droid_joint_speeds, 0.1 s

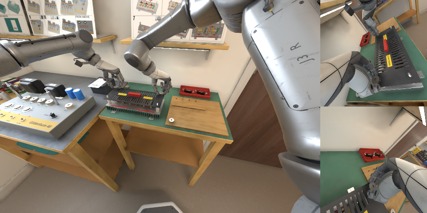R joints 128 25 -126 75 -65 85 -52, 636 -51 96, 0 0 -100, 29 -96 0, 20, tips 16 33 134, 27 67 135, 7 72 136, -11 46 61. L joints 95 58 -82 75 135 -68 -56, 721 210 97, 0 -1 -100, -8 100 -1, 20, tips 16 -32 134, 25 -71 136, 6 -66 134, -11 -47 60. Torso joints 563. Base. Head -5 41. Camera 145 -5 420, 75 -6 -66, -8 -100 0

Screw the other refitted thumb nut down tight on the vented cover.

[0.09, 0.40, 0.16, 0.62, -0.71, -0.78, -0.95, 0.81, -0.004, -0.012, -0.006, -0.005, 0.011, 0.006, 0.000, 0.000, 0.000, 0.000, 0.000, 0.000, 0.63, 0.33, -1.05, 1.07, -0.98, 1.44, 2.45, 0.80, -0.006, 0.014, -0.004, 0.000, 0.000, 0.000, 0.000, 0.000, 0.000, 0.000, 0.000, 0.000, -0.013, 0.000, 0.000, 0.00, 0.00, 0.00]
